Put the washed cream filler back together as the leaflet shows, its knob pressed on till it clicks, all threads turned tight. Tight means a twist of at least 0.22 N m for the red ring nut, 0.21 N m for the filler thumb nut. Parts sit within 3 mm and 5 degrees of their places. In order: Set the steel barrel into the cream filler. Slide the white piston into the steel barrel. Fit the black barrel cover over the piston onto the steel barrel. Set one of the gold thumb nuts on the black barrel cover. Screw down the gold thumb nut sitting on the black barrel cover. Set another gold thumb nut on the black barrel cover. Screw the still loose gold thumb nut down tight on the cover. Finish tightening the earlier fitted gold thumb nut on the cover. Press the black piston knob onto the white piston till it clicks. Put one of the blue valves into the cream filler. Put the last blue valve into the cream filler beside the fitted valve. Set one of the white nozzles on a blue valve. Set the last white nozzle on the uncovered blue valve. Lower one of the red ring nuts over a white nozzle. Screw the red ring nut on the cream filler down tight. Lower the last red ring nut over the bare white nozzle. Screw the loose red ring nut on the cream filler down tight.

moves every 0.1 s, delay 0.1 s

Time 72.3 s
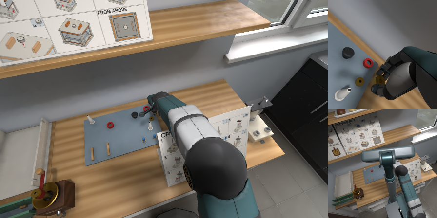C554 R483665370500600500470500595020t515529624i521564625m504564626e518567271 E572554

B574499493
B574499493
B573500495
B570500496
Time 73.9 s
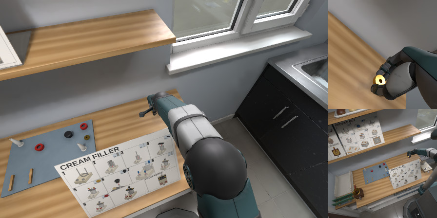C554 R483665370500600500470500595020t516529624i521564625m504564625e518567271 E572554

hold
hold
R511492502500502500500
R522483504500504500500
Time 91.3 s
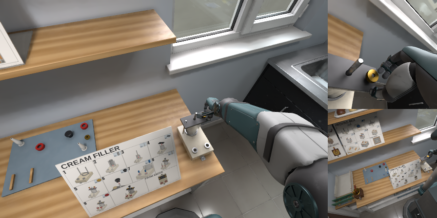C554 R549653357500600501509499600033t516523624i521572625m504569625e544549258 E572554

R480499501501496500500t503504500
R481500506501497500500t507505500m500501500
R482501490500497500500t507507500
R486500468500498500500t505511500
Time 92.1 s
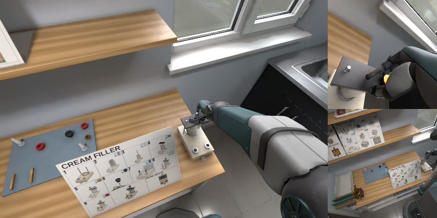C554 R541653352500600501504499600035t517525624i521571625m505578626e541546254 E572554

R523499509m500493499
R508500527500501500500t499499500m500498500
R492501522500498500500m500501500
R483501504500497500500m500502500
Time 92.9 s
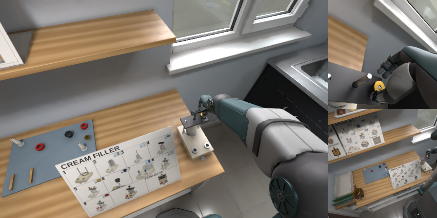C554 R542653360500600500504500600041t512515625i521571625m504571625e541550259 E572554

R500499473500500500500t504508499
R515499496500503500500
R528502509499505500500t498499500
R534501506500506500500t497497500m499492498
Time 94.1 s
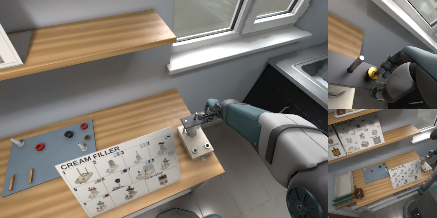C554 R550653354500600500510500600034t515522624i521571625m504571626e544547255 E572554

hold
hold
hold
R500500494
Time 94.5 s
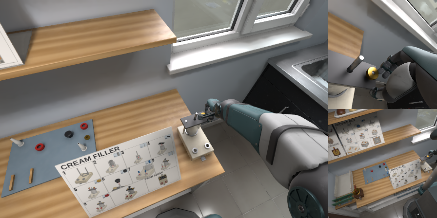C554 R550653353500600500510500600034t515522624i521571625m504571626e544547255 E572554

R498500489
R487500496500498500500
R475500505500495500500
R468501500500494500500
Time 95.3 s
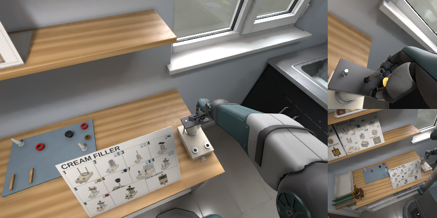C554 R540653356500600501503499600034t515522624i521570625m504573626e541547255 E572554

R516501500500503500500i500501500
R518499487501503500500t497505500m500501500
R520500490501503500500t494505500
R513500497500502500500t495505500
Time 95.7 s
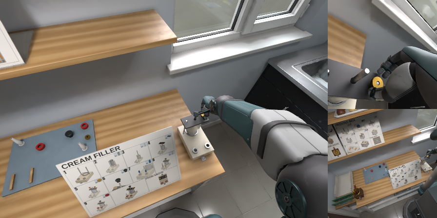C554 R546653357500600500507500600036t517520624i521571625m504571625e543549258 E572554

R505500499500501500500
R500499499t500499500
R500500499
hold
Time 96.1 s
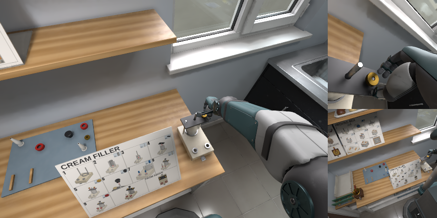C554 R549653357500600500509500600033t514523624i521571625m504572625e544548257 E572554

Rt501499500
R499500499t501500500
hold
hold
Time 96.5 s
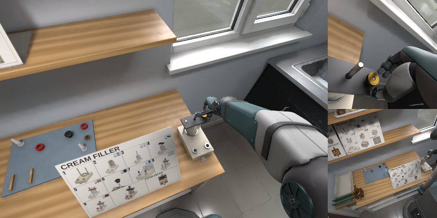C554 R548653356500600500509500600034t515522624i521571625m504572625e543548256 E572554

R500500500
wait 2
R500490500t500495500i500505500m500505500
R501480501
R507476506500501500500
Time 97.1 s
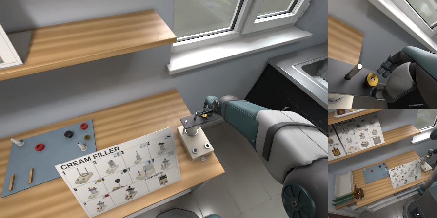C554 R548649357500600500509500600041t515519624i521575625m504575625e543547255 E572554

R515479513500502500500
R524487524500504500500
R531494531500505500500
R534501533500505500500
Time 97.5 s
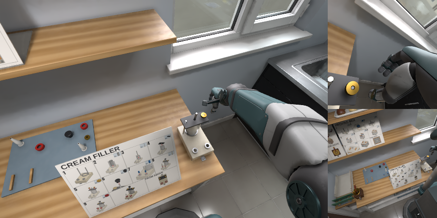C554 R555644364500600500513500599044t515517624i521576625m504577625e545548256 E572554

R533506530500505500500
R524511521
R515513512501502500500
R506510505
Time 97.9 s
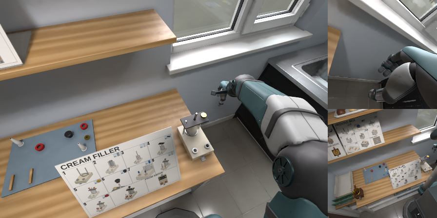C554 R566647374500600499518501598044t515517624i521576625m504577625e550557265 E572554

hold
R501500500
hold
hold
hold
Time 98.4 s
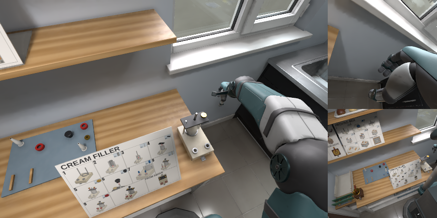C554 R568648375500600500519500598044t515517624i521576625m504577625e551559267 E572554

B497500502
B486500510
B471499522
R495499499 B456499533
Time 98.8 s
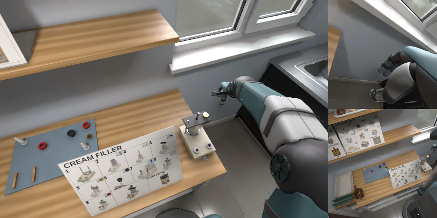C554 R567649375499600500519500598044t515517624i521576625m504577625e551559267 E572554

B446498540
B440498544
B439497546
B442498542
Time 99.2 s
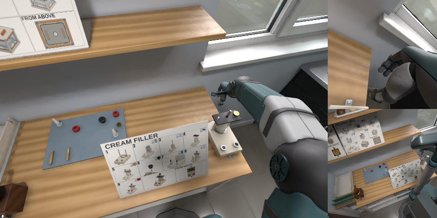C554 R567648375500600500519500598044t515517624i521576625m504577625e555559268 E572554

B450498536
B462499527
B477499517
R503500500500500500500 B492500507
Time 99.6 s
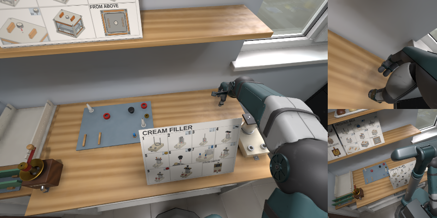C554 R568648375500600500519500598044t515517624i521576625m504577625e553559268 E572554

B501500509
B504500521
R497500500 B504500536
B505500549
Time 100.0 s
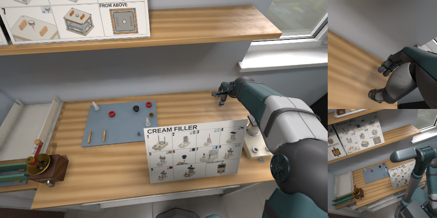C554 R567648375500600500519500598044t515517624i521576625m504577625e551559267 E572554

R499500500 B506500559
R501500500 B507500567
B508500573
R498500500 B508500578
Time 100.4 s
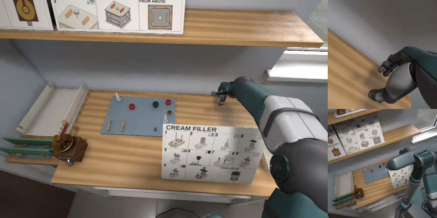C554 R567648375500600500519500598044t515517624i521576625m504577625e552559266 E572554

B508500581
B508500581
B509500578
B508500573
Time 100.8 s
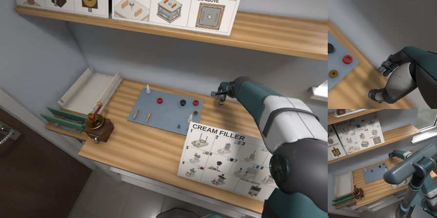C554 R567648375500600500519500598044t515517624i521576625m504577625e552559266 E572554

B507500566
B506500557
R500499500 B505500546
B504500533
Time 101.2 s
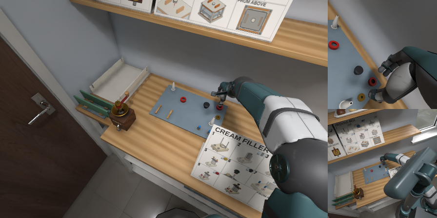C554 R567648375500600500519500598044t515517624i521576625m504577625e551559267 E572554

R501500499 B502500520
R501500499
hold
hold
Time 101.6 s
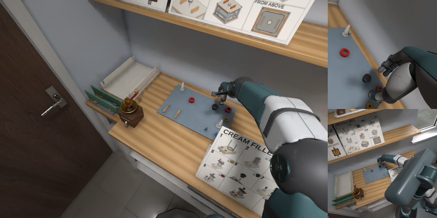C554 R568648375500600500519500598044t515517624i521576625m504577625e551559267 E572554

hold
R500500500
hold
hold
hold
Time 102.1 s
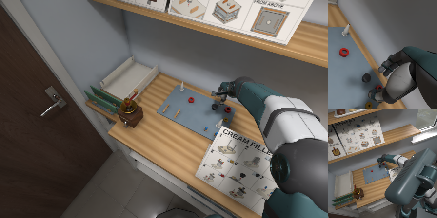C554 R568648375500600500519500598044t515517624i521576625m504577625e551559267 E572554

R507510498500501500500
R515522496500503500500
R523535494500504500500
R528542494500504500500
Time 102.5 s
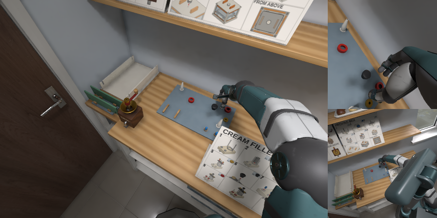C554 R571654374500600500521500598044t515517624i521576625m504577625e552560268 E572554

R530545493500505500500
R530543493500505500500
R524534494500504500500
R518524496
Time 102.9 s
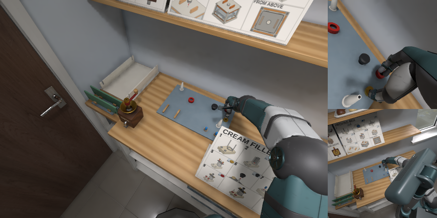C554 R583672372500600500528501596044t515517624i521576625m504577625e558568273 E572554

R510513497
R504505498501501500500
hold
R500499500500500500500
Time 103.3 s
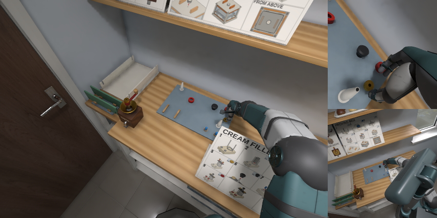C554 R586677371500600500530500595044t515517624i521576625m504577625e561572274 E572554

R501499500
hold
R500502500t500503500i500497500m500496500
R501509502t500506500m500499500
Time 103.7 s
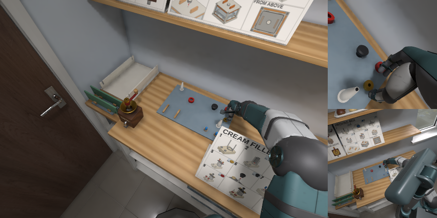C554 R587677371500600500530500596044t515517624i521576625m504577625e561572274 E572554

R503518504t500503500m500497500
R504524504t500505500i500497500
R502525502t500499500i500499500
R500521500t500499500
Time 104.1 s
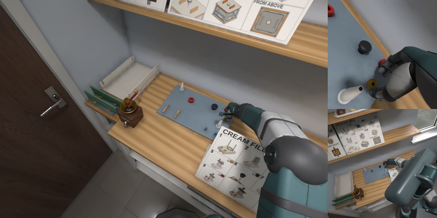C554 R587685372500600500530500595035t515522624i521572625m504573625e562577277 E572554

R500517500i500501500
R500510500
hold
R500500499
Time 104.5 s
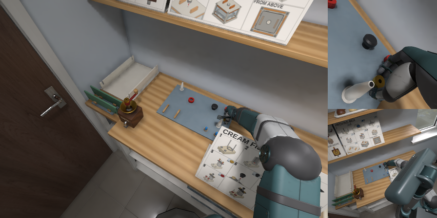C554 R587691372500600500530500596037t515521624i521573625m504573625e562582279 E572554

hold
Rt500505500i500495500m500495500
hold
Rt500505500i500495500m500495500
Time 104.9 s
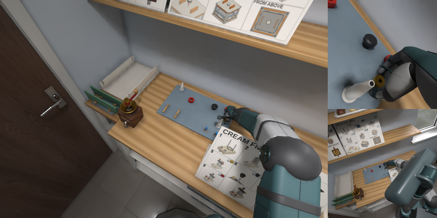C554 R588691372500600500530500595030t515524624i521569625m504570625e562581279 E572554

Rt500505500i500495500m500495500
Rt500504500i500495500m500495500
Rt500504500i500495500m500495500
Rt500501500i500499500m499500500
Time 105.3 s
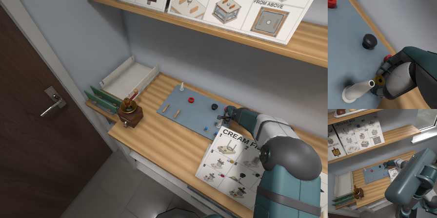C554 R588691372500600500530500595023t515527625i521565626m504565626e562581279 E572554

Rt501507498i500496499m500499499
Rt501513496i499493497m500497498
Rt501517495i499490497m500495498
Rt501510497i499493498m500497499
Ri500493498
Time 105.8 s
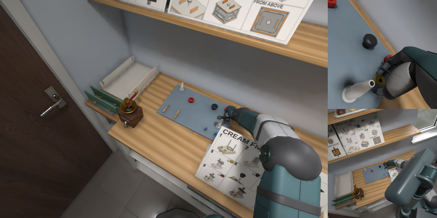C554 R588691372500600500530500595020t515529624i521565625m504565625e562581279 E572554

hold
hold
R500487500
R498473500
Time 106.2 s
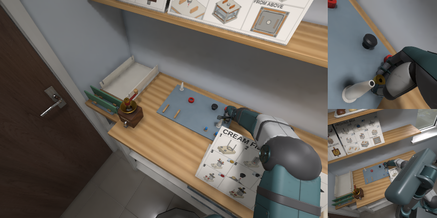C554 R588691372500600500530500595021t515529624i521564625m504565625e562581279 E572554

R491460498500499500500t501510498
R482454496500497500500
R473454495500496500500
R467457494500495500500t501512497i499492498m500496499
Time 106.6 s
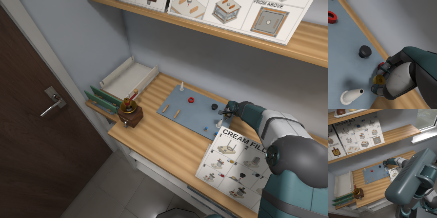C554 R584676371500600500528500596021t515529624i521564625m504565625e559572274 E572554

R462462493499494500500t501514496i499491497
R458466493499493500500i499490497m500495498
R453471492499493500500t501515496i500489497m501494498
R451475492500492500500
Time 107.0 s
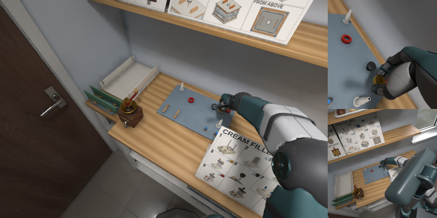C554 R569660369500600500520500598020t515529624i521564625m504565625e552559267 E572554

R449480492500492500500
R450485492500492501500
R458490493499493501500
R469494495499495500500
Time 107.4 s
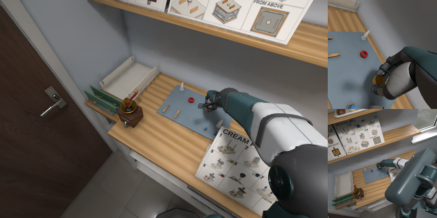C554 R549652365500600501508499600020t515529624i522564625m504564625e544552262 E572554

R483496498
R493499499
R498500499500500500500
hold
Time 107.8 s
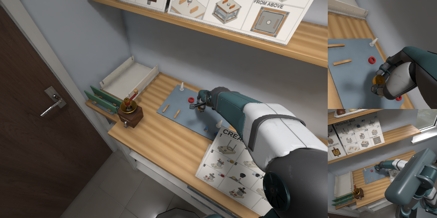C554 R541650364500600500504500600020t515529624i522563625m505564625e541551260 E572554

hold
B499500494
B498500482
B496500468
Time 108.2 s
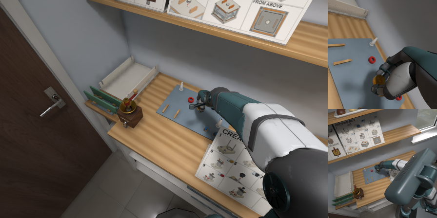C554 R541650364500600500504500600020t515529624i522563625m505564625e541551260 E572554

R502499500 B494500456
B492500445
R501500500t503516495m500495498 B491500435
R501500499 B490501428
